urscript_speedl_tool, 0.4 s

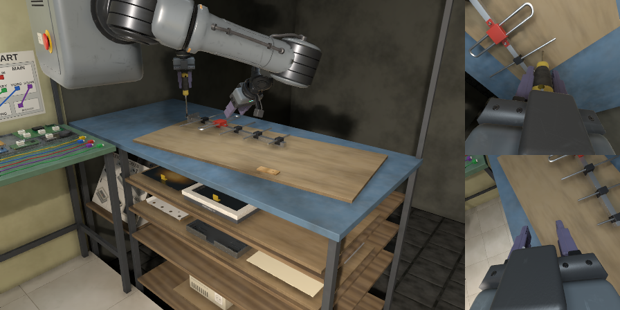R 6 357 1284, -41 71 58, 81 0 58, 50. L -218 347 1704, 1 100 -2, -99 1 -13, 33. Base. Camera 568, 0 38 93, 100 0 0

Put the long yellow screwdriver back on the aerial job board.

speedl(in_tool([-0.002, 0.001, -0.002, 0.00, 0.00, 0.00]), a=5) # right
rq_move(118) # right
speedl(in_tool([0.206, -0.070, 0.025, 0.15, 0.34, -0.26]), a=5) # left
rq_move(192) # left
set_base([0.000, 0.000, 0.000])
